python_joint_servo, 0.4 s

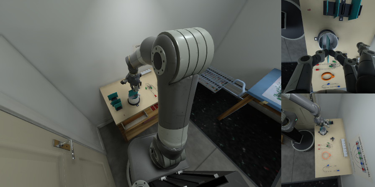R joints -2 13 5 114 -13 54 -25, 549 62 188, 12 4 -99, 95 29 13, 0, tips 0 -9 175, 30 97 176, 0 10 177, -30 97 176. Torso joints 772. Camera 13 136 777, 62 -16 -77, -25 -97 0
arm.servo_j([-0.037, 0.220, 0.083, 1.997, -0.235, 0.937, -0.440])
arm.gripper.move(0.000)
arm.move_thumb(0.000, -0.009, 0.175)
arm.move_index(0.030, 0.097, 0.176)
arm.move_middle(0.000, 0.010, 0.177)
arm.move_ring(-0.030, 0.097, 0.176)
torso.move(0.772)

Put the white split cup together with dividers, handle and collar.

arm.servo_j([-0.035, 0.233, 0.079, 2.010, -0.235, 0.915, -0.434])
arm.move_thumb(0.000, 0.016, 0.161)
arm.move_middle(0.000, -0.031, 0.151)
